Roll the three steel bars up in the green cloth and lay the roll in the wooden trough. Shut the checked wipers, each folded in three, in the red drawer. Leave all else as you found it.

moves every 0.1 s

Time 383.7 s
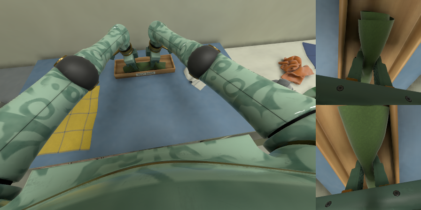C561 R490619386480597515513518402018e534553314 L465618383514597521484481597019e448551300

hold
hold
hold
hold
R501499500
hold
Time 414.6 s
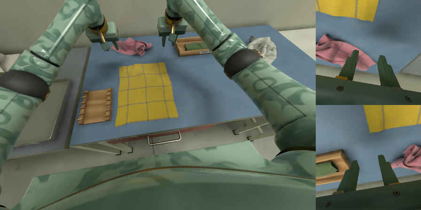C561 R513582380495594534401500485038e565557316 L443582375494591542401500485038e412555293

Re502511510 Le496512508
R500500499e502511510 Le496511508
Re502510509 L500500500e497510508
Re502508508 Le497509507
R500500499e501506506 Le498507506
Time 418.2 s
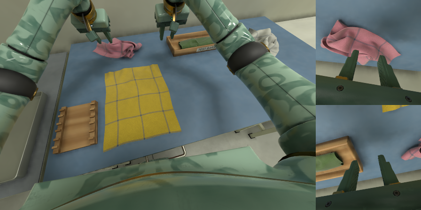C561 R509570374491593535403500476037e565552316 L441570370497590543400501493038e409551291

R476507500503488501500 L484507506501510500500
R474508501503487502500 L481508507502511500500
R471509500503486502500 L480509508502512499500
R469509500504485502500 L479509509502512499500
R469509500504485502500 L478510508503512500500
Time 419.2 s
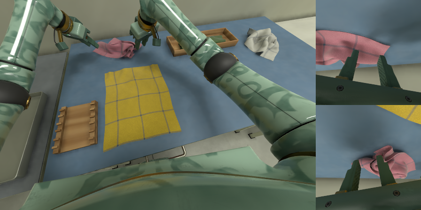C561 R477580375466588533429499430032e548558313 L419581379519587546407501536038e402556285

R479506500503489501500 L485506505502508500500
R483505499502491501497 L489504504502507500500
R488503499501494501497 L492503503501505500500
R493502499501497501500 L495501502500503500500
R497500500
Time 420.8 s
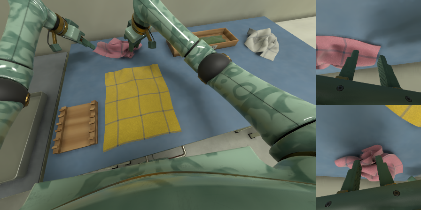C561 R470583375461587530439500420029e543558312 L413583381524586546411500545038e402555286

R497506501498490496500 L501503501
R496508502498487495500 L502505503499501501500
R495510502497486495497 L503506503
R495510502498488496500 L504507504499501501500
R495509501499492497500 L503508504
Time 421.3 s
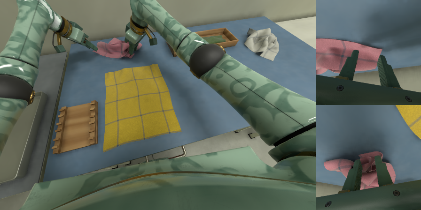C561 R467589376462591517459500409026e535550312 L415587383523587544411500547038e405554288

R495507501 L503507504499500501500
R495505502500499500500 L504508503499501501500
R495505502 L503507503499501501500
R495504502 L502505503
R496503501 L502503503499500500500
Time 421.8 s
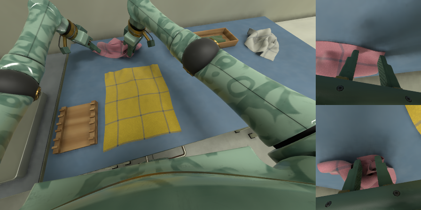C561 R464592377462591516461500408026e528546310 L416591385523588542412500547038e409553290

R498501501 L501502501
hold
R500500499 L501500500
hold
hold
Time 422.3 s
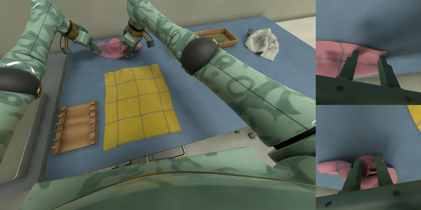C561 R464592377462591516461500408026e527545310 L417591386523588541412500547038e411552291

hold
R501501499 L499500498
R501502499 L499502497
R501502499 L499503497
R501502499 L499502498
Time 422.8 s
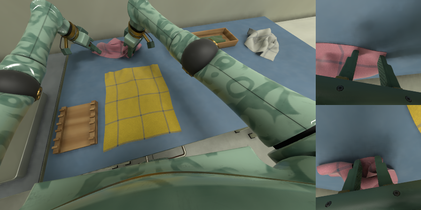C561 R464593377462591516461500408026e528546310 L416592385523588541412500547038e410553291

hold
hold
hold
R501501499
R501502500
R500501500
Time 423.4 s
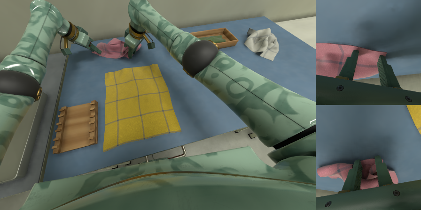C561 R464594377462591516461500408026e528547310 L416592385523588542412500547038e409553291

hold
hold
R500501500500500500497 L500501499500500501495
R500501500500500500493 L501501499500500501490
R500501499 L501502499
R500501499500500499496 L501502499499500500494
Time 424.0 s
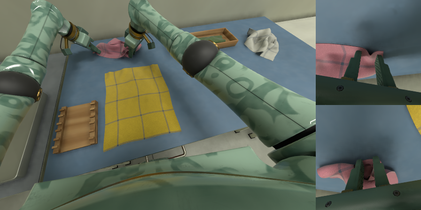C561 R464594377462591516461500408019e528547310 L416592385522588542412500547028e409554290

L502501498
R499501500500500500496 L502501498500500500495
hold
R499500500501500500497 L501502499500500500494
hold
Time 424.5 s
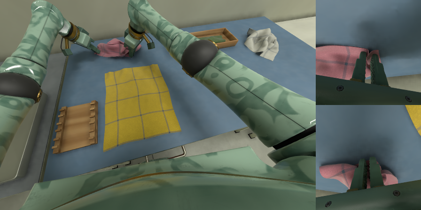C561 R464594377463591516461500408007e528547310 L417592384522588542412500547011e409555290

R500501499500500500497 L501501499500500500497
L502501499
R500501499 L502502499499500500495
L502502499
R500501499 L502501499
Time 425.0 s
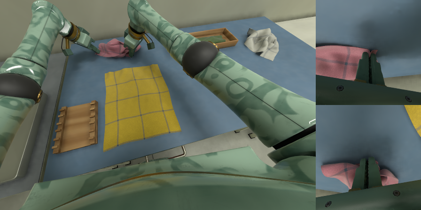C561 R464594376462591516462500408004e528548310 L418592384522588541412500547002e409555290

R500501499500500500490
hold
hold
hold
hold
R500494500 L500495499
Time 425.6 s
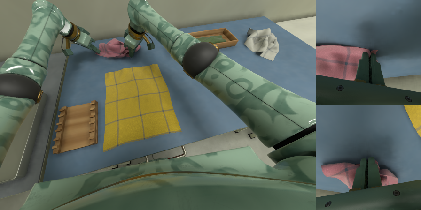C561 R464594376462591516462500408003e529548310 L418592384522588541412500547002e409555290

R500486499 L500487499
R500479499 L500478500
R501474499 L501474499
R500473499 L501473499
R500475499 L500475499
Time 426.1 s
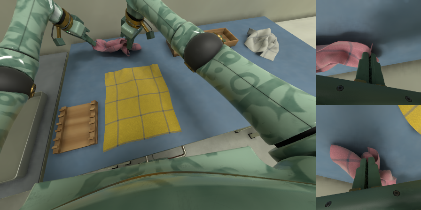C561 R464583376462591516461500408003e529543311 L418581384522588541412500547002e408550291

R500480499 L500480500
R500486499 L500487500
R500493500 L501493500
L500497499
L500499499
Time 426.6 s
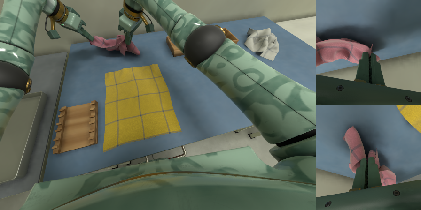C561 R464577376463591516462500408003e528539311 L418575384522588541412500547002e409547291

R500499499
hold
hold
hold
hold
R503491500500501501500 L502491497501500500500
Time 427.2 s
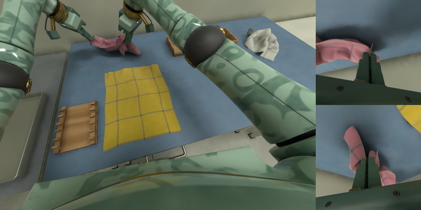C561 R464577376463591516462500408003e528540311 L418575384522588541412500547002e409547291

R505482500 L505483494502500499500
R508473499501501502500 L507475490502500499500
R509467499501501502500 L508468488502500499500
R511463500501501502500 L509463488503500498500
R511460499502502503500 L510461487503500498500
